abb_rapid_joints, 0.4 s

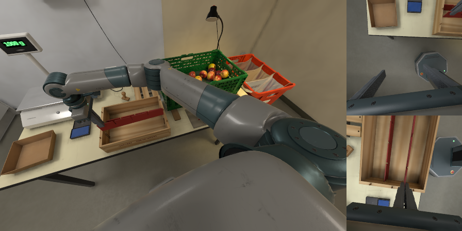R joints 80 -5 -85 76 -101 96 1, 581 144 159, -1 -4 -100, -98 20 0, 3. L joints 96 88 -70 133 108 -108 48, 354 453 348, 0 0 -100, 0 -100 0, 128. Torso joints 704. Base. Head -29 54. Camera 119 -32 680, 51 -29 -81, -48 -88 0
T_ROB_R: MoveAbsJ [79.8,-4.5,-84.9,76.2,-101.5,95.5,1.5], vmax, fine, tool0;
T_ROB_R: g_MoveTo 2.9;
T_ROB_L: MoveAbsJ [96.0,87.8,-70.5,133.2,108.1,-108.2,48.4], vmax, fine, tool0;
T_ROB_L: g_MoveTo 128.0;
Set_torso [704.2];
Set_base [0.0,0.0,0.0];
Set_head [-28.8,53.9];

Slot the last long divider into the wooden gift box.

T_ROB_R: MoveAbsJ [78.3,-4.8,-86.1,75.4,-102.8,94.0,1.1], vmax, fine, tool0;
T_ROB_R: g_MoveTo 0.0;
T_ROB_L: MoveAbsJ [95.9,87.8,-70.5,133.2,108.0,-108.1,48.3], vmax, fine, tool0;
